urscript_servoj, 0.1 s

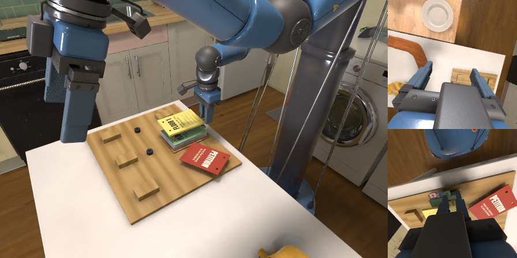R joints -22 -12 113 0 -101 -154, 336 -112 82, 0 -1 -100, 7 100 -1, 20. L joints -6 57 66 0 -101 6, 773 136 418, 38 -5 -92, -1 -100 5, 94. Torso joints 781. Base. Camera 789 473 612, -44 -65 -62, -82 57 -1
servoj([-0.3874, -0.2150, 1.9732, -0.0043, -1.7641, -2.6830]) # right
rq_move(202) # right
servoj([-0.1131, 1.0018, 1.1502, 0.0053, -1.7553, 0.1124]) # left
rq_move(0) # left
set_torso([0.781])
set_base([0.000, 0.000, 0.0000])

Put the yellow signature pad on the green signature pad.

servoj([-0.4128, -0.2207, 1.9591, -0.0035, -1.7450, -2.7109]) # right
rq_move(255) # right
set_base([0.000, 0.000, -0.0003])
